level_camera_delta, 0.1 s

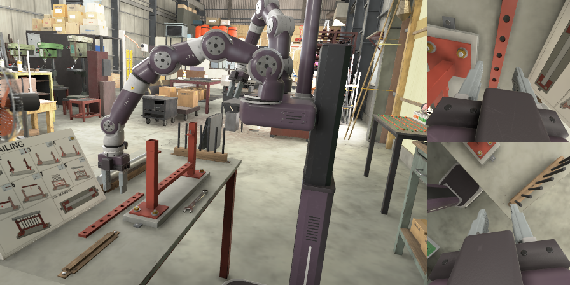R 108 147 1626, -26 94 -22, -65 0 76, 42. L -318 431 1009, 1 100 0, -95 1 30, 54. Base. Camera 527, 1 24 97, 100 -5 0

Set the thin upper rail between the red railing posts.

R500500500 L499539501500500500500 B500500500
